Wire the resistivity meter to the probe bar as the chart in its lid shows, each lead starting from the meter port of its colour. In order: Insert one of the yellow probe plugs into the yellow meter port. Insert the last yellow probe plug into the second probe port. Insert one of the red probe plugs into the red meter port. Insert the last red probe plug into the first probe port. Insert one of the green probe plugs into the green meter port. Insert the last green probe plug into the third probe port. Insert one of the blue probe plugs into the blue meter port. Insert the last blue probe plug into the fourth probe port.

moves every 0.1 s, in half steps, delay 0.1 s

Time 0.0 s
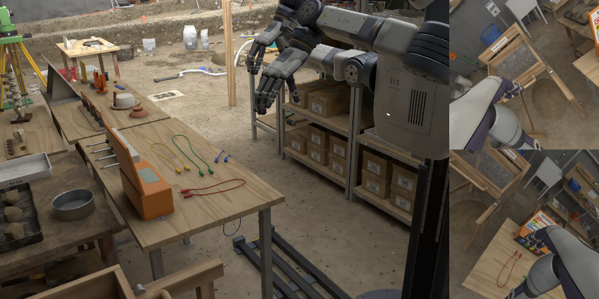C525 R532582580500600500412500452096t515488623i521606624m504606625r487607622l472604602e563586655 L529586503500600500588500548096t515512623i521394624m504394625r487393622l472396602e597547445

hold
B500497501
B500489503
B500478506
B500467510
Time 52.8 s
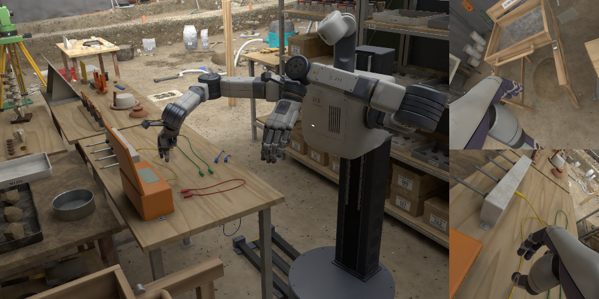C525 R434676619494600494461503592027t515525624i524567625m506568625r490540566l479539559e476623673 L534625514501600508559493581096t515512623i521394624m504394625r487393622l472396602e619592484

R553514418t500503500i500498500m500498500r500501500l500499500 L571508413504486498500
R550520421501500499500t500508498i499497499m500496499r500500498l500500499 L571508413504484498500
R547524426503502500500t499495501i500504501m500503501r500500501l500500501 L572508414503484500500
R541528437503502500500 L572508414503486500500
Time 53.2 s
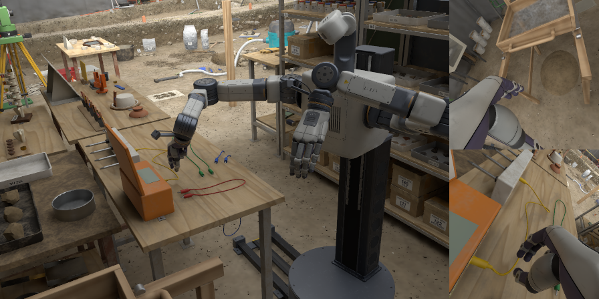C525 R445679601494600496462502593015t516533623i523563624m506563624r490540565l479539558e473625658 L549627496501599511549490586096t515512623i521394624m504394625r487393622l472396602e638600481

R534528447 L572508414504486498500
R526524461501500499500 L571506416504486498500
R516516474e507390446 L570506417503486500500e568526515
R508508486e506388459 L567508420503486500500
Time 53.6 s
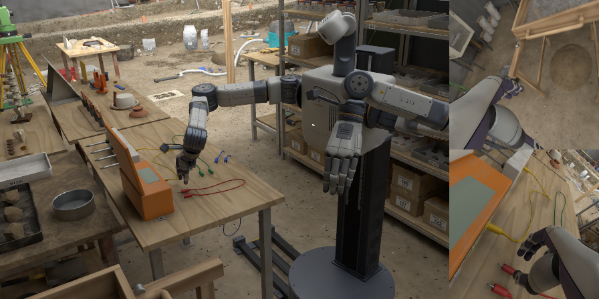C525 R452685591494600497462500593024t515527624i523566625m506567625r490541566l478539559e473622647 L565628477500599515540487591096t515512623i521394624m504394625r487393622l472396602e655608483

R503496497e506430479 L564506426503486500500
R503500500500502500500e503482494 L552504442501490499500
L533504459500492500500
L515502478
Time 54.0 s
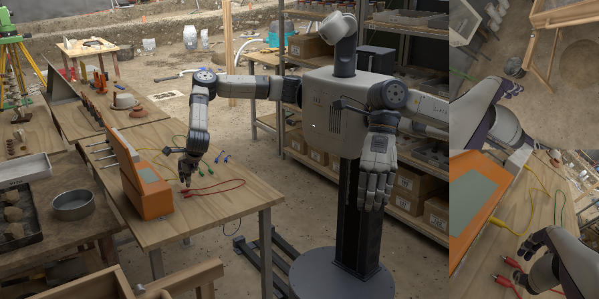C525 R453685589493600497463500593024t515527624i523566625m506567625r490541566l478539559e474612644 L577630463498599517532485593096t515512623i521394624m504394625r487393622l472396602e663612486

hold
hold
hold
hold
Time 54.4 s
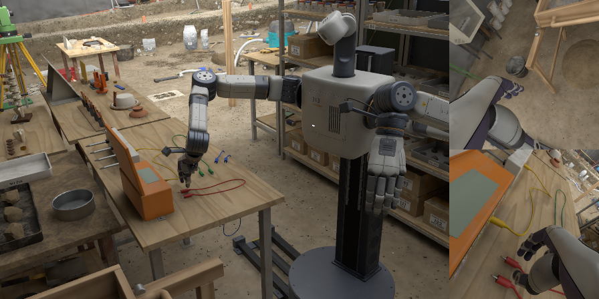C525 R453686589493600497463500593024t515527624i523566625m506567625r490541566l478539559e474612644 L579630461498599516531485594096t515512623i521394624m504394625r487393622l472396602e664612486

hold
R493514510
R489530517
R490536513
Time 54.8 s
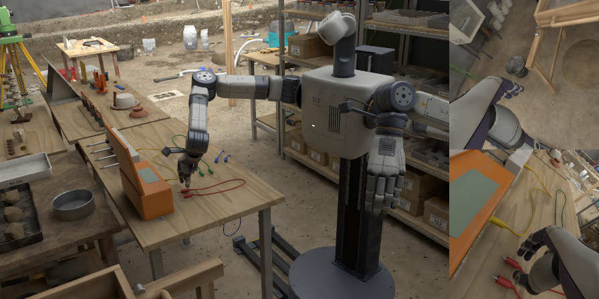C525 R452688591493600498463500593024t515527624i523566625m506567625r490541566l478539559e473614645 L578630461498599516531485594096t515512623i521394624m504394625r487393622l472396602e663612486

R496530504
R500524500
R501516499
R500512500
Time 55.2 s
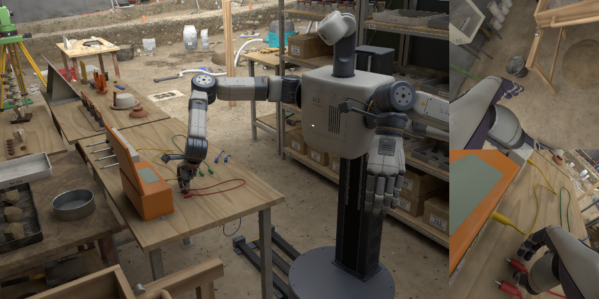C525 R451694592493600497463500593024t515527624i523566625m506567625r490541566l478539559e473617645 L578630461498599516531485594096t515512623i521394624m504394625r487393622l472396602e663612486

hold
R500504500
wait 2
Rt500504500i500496500m500497501
hold
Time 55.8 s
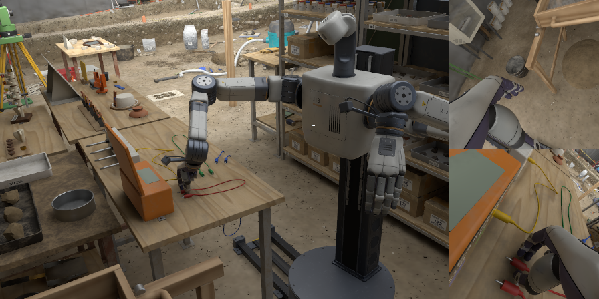C525 R451695592493600498463500593023t515528624i523566625m506566625r490541566l478539559e473617645 L578630461498599516531485594096t515512623i521394624m504394625r487393622l472396602e663612486

Ri500495500m500496501
Rt500503500i500495500m500496500
Ri500495500m500495500
Rt500503500i500495500m500496500
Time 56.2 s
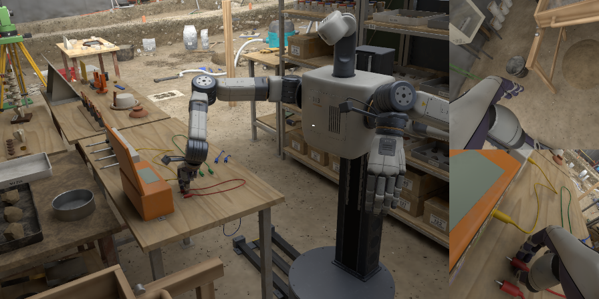C525 R451694592493600498463500593013t515532624i523559625m506561625r490541566l478539559e473617645 L578630461498599516531485594096t515512623i521394624m504394625r487393622l472396602e663612486

Rt500503501i500499500m500496501
Rt500498501m500496501
Rt500498500i500501500m500498501
Rt501512496i499493498m500497498r500500499l501500499
